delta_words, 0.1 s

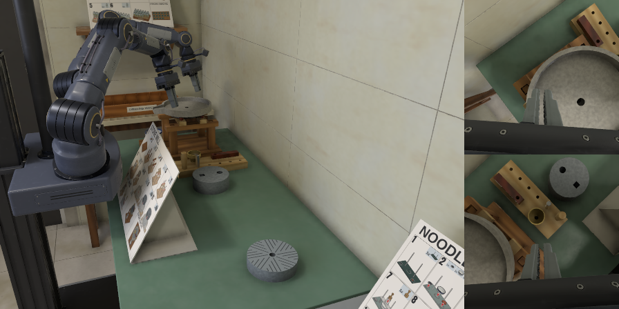R -228 457 1517, 26 95 -17, -33 -8 -94, 6. L -154 454 1754, 27 96 -9, -36 1 -93, 6. Base. Camera 726, 0 41 91, 100 -1 0

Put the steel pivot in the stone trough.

R right 16 up 5 near 49 ccw 4 tipleft 2 open 15 L right 4 up 1 near 52 tipaway 1 cw 3 tipleft 2 open 11 B500500500
